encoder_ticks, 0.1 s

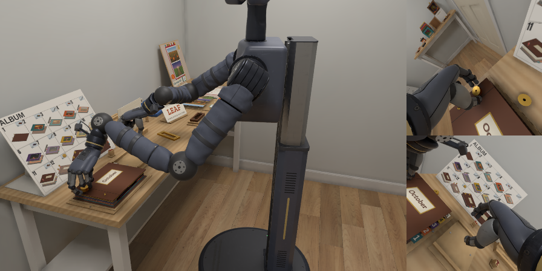R joints 54 10 -73 104 8 -89 69, 532 68 923, 24 3 -97, 96 14 24, 56, tips 15 11 124, 24 82 125, 6 82 125, -10 40 66, -21 39 60. L joints 33 18 -16 85 -12 -104 71, 596 342 855, 0 0 -100, -37 -93 0, 30, tips 13 -24 124, 24 -68 125, 6 -68 125, -10 -40 66, -21 -39 59. Torso joints 701. Base. Camera 73 1186 1436, 13 -91 -40, -99 -14 -1
2667,2166,1212,3235,2143,1030,2836,56,15,11,124,24,82,125,6,82,125,-10,40,66,-21,39,60,2425,2251,1860,3020,1908,861,2856,30,13,-24,124,24,-68,125,6,-68,125,-10,-40,66,-21,-39,59,701,0,0,2048

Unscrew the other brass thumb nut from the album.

2668,2164,1212,3235,2143,1028,2836,56,15,11,124,24,82,125,6,83,125,-10,40,66,-21,39,59,2423,2248,1859,3027,1905,856,2859,29,16,-24,124,24,-68,125,6,-68,125,-10,-41,66,-21,-39,59,701,0,0,2048
